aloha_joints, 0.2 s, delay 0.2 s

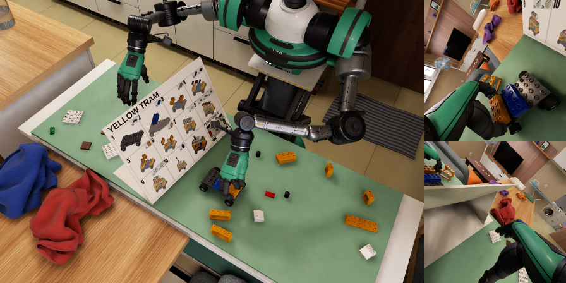R joints 30 68 -2 116 70 -81 12, 496 -342 184, 0 0 -100, 97 24 0, 96, tips 15 -12 123, 21 106 124, 4 106 125, -13 107 122, -28 104 102. L joints 66 24 -60 94 22 -94 45, 589 95 68, -2 27 -96, -100 2 2, 57, tips 14 -9 124, 24 -82 125, 6 -82 125, -10 -43 56, -22 -42 51. Torso joints 217. Base. Camera 1113 334 1017, -53 -33 -78, -53 85 0
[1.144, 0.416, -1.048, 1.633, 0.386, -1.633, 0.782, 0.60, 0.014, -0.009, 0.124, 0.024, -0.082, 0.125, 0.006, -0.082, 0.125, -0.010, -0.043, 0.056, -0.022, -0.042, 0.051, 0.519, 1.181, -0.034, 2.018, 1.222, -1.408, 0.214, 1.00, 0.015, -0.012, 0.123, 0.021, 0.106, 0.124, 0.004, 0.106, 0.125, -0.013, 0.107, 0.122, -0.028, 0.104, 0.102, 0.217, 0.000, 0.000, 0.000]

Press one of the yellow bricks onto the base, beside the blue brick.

[1.139, 0.414, -1.052, 1.629, 0.381, -1.626, 0.785, 0.45, 0.018, -0.045, 0.117, 0.023, -0.063, 0.122, 0.005, -0.063, 0.121, -0.010, -0.043, 0.055, -0.021, -0.041, 0.052, 0.521, 1.180, -0.036, 2.017, 1.221, -1.408, 0.213, 1.00, 0.015, -0.012, 0.123, 0.021, 0.106, 0.124, 0.004, 0.106, 0.125, -0.013, 0.107, 0.122, -0.028, 0.104, 0.102, 0.217, 0.000, 0.000, 0.000]
